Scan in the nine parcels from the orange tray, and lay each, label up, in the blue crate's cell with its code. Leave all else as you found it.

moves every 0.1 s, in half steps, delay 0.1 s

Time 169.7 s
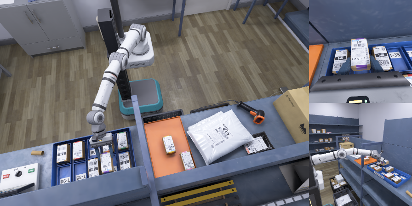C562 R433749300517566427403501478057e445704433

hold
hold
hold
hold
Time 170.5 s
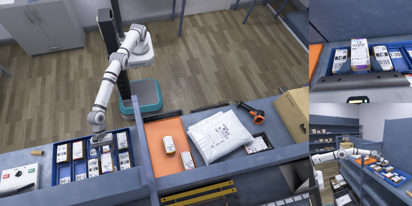C562 R434751300517566427403501478057e444705433

R500560500500500502500
R500558500
R502548500
R500534500
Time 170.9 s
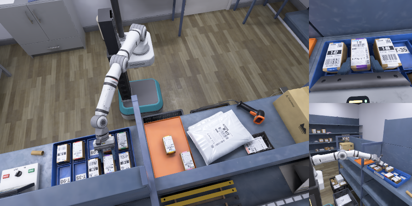C562 R434764299516567427403500478057e444708432

R500518500
hold
hold
R502502500502500500511
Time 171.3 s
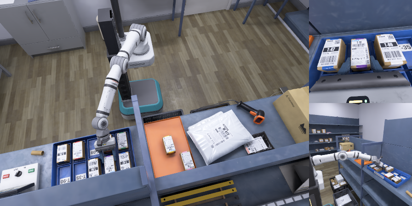C562 R434767300517567427403500478057e444711432

hold
hold
hold
hold
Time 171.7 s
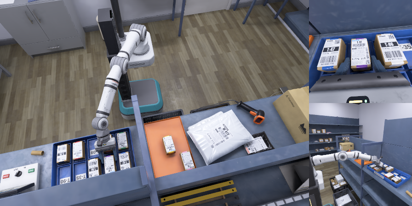C562 R434768299517567428403500478068e444711431

hold
R498496502
R498480511
R496460523
R497440545
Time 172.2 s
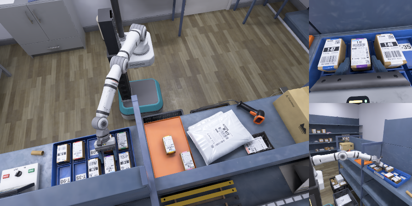C562 R434766300517567428403500478068e444709432

R501432565
R510436584
R516446595500498500500
R521454600
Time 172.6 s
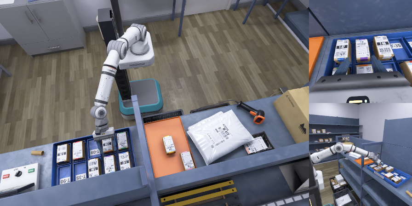C562 R434753313517567427402500478068e445684441

R525456601
R529458601
R530460598
R530462598
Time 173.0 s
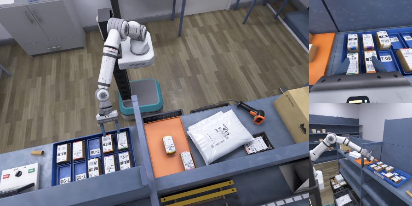C562 R439743334517566427403500477068e449661458

R534464598502498502500
R540466593
R542468584
R545472576
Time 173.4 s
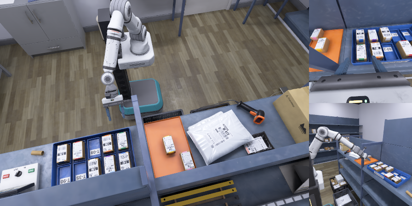C562 R446735355517567428403499477068e454647475

R552474568
R563476561
R571478551504500499500
R580480544
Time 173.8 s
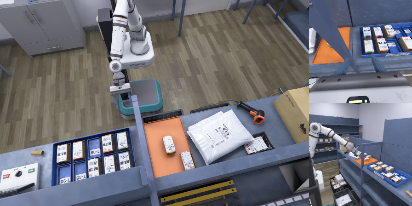C562 R457729370517567428403499477068e460639489

R589480536504500499500
R596480529504500499500
R598478518506500501500
R594482505
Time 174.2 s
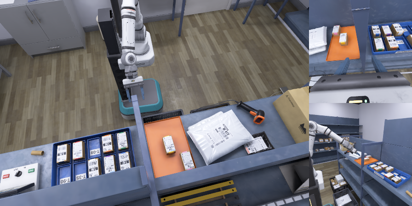C562 R476725378517569430403500477068e466635499

R590486491504500499500
R585494474
R579500461
R574512447500498498500
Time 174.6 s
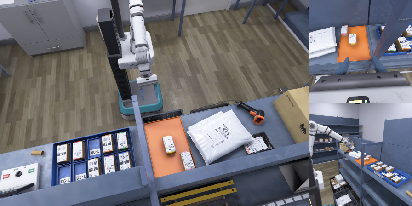C562 R495722376516571432403500477068e471636497

R571520438
R567528428498498498500
R566534422
R564538421496500499500
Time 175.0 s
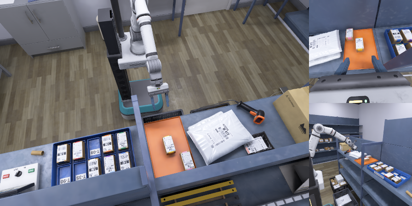C562 R510726363517571432403501476068e478642484

R561540417
R559542417
R557544416498500500500
R557544416496500499500
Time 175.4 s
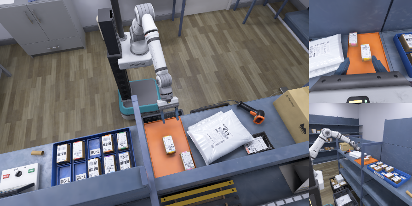C562 R523734345518570430403501476068e486654467

R555544416
R553546416496500499500
R551546419
R542540432
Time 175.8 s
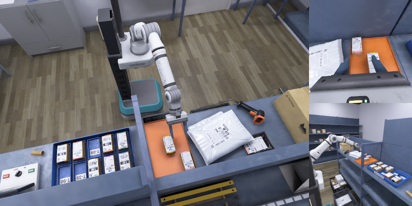C562 R535744328518568429403500476068e494672452

R528528449498500500500
R514512473
R505504491
hold
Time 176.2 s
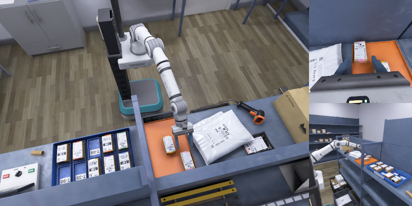C562 R542751317517568429403500476068e499688443

hold
hold
R501512492
R504528485
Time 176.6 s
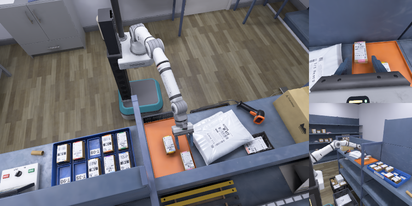C562 R542751316518567428403500476068e499688443

R506542477
R508546474498500500500
R506548475
R506546477
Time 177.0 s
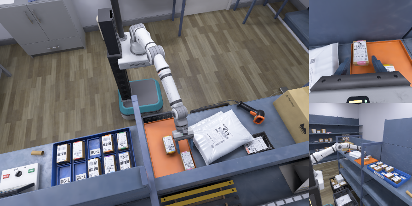C562 R543760312517567428403500476068e500698439

R505536481
R506526487
R503514491498500498500
R501508496
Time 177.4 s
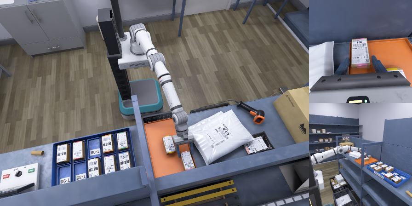C562 R544767308518567428403500476068e501709436

hold
hold
R500498500500500500495
hold
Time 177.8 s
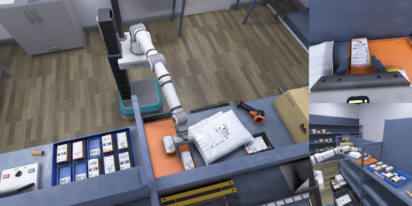C562 R544767308518566427403500476068e501711436

R500500500500500500495
R500500500500500500495
R500500500500500500495
R500500500500500500495
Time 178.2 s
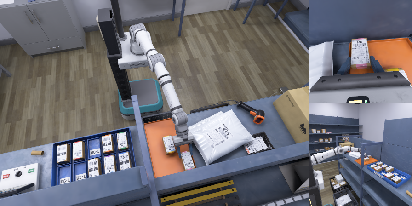C562 R544767308518566427403500476058e501711436

hold
R500500500500500500495
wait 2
R500478502
R497458505
R490444512
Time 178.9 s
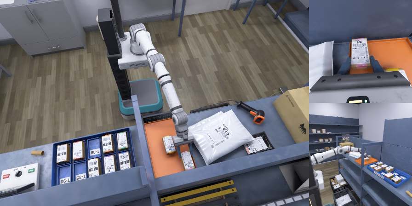C562 R544766308518567428403500476057e501710436

R480444524500500500500
R471444535
R465442546502500500500
R457438560
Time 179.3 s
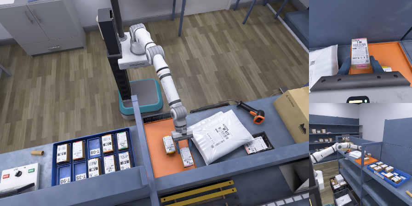C562 R541755312518567428403500476057e498694440

R449434569502498500500
R444436578
R442440580502500502500
R445446582504500501500
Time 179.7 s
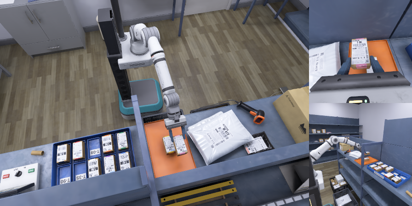C562 R530742326519567428403501475057e491671452

R445448584
R444454588504498499500
R444458590
R447464594
